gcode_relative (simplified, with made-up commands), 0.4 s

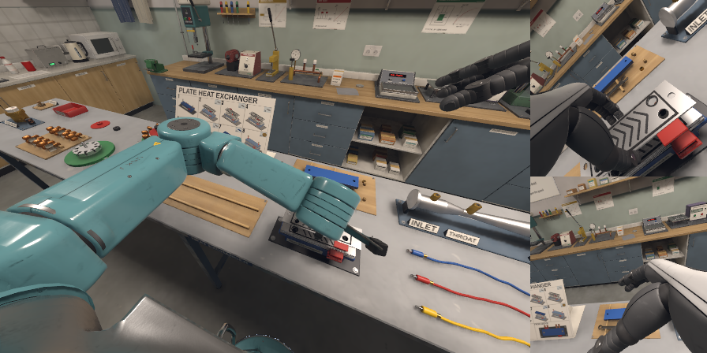R 456 -98 419, 14 78 -61, 97 -24 -9, 96, tips 15 -12 123, 21 106 124, 4 106 125. L 422 -9 102, 1 0 -100, -100 1 -1, 51, tips 15 -13 124, 21 -79 125, 5 -80 125. Base. Head 22 44. Camera 148 31 498, 67 27 -69, 38 -93 0

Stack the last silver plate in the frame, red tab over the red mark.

T2 G91 G1 X-0.3 Y0.2 Z-12.9 A-0.2 B0.5 C0.5 S36.6
